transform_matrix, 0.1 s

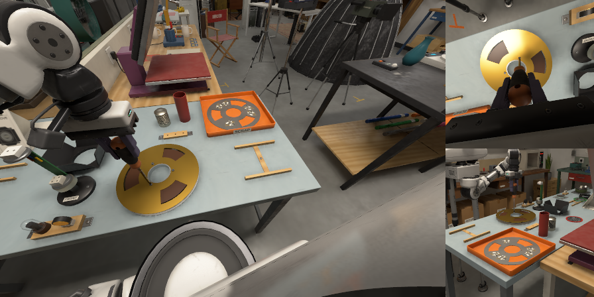R 532 106 181, 1 0 -100, 21 98 1, 31. Base. Camera 242 -28 455, 61 -23 -76, -36 -93 0
matrix: -0.979 0.206 0.012 0.532 0.206 0.979 0.003 0.106 -0.011 0.005 -1.000 0.181; gripper: 0.031
base: 0.000 0.000 0.000

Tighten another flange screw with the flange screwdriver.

matrix: -0.984 0.180 0.011 0.532 0.180 0.984 0.003 0.106 -0.011 0.005 -1.000 0.182; gripper: 0.022
